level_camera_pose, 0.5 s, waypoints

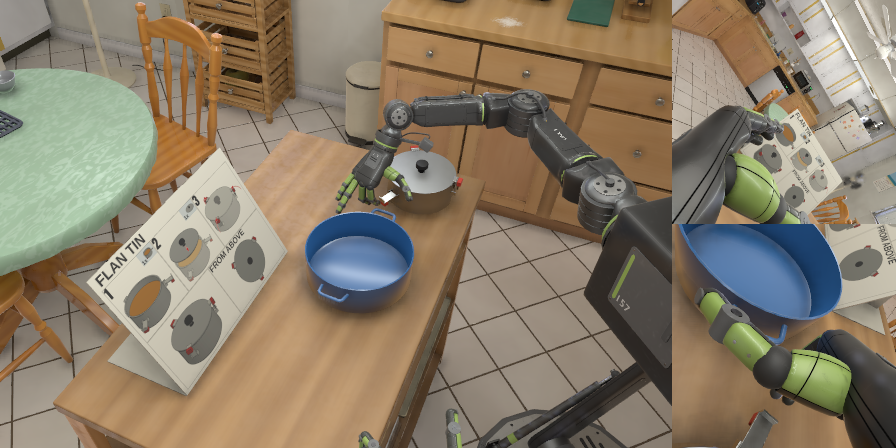R 102 975 1107, 9 99 6, -70 11 -71, 0, tips 115 41 51, 21 47 121, 5 48 120, -17 145 98, -39 123 85. L 97 719 370, -27 -9 96, 96 -6 26, 96, tips 15 12 123, 21 -106 124, 4 -106 125, -13 -107 122, -28 -104 102. Base. Camera 1031, 0 69 72, 100 0 0
R526744527509599506430511429000t500500500i500500500m500500500r500500500l500500500 L524680343473491596596494526096t500500500i500500500m500500500r500500500l500500500 B500500500

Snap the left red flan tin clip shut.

R529753531509599506430511429000t501500500r499500500
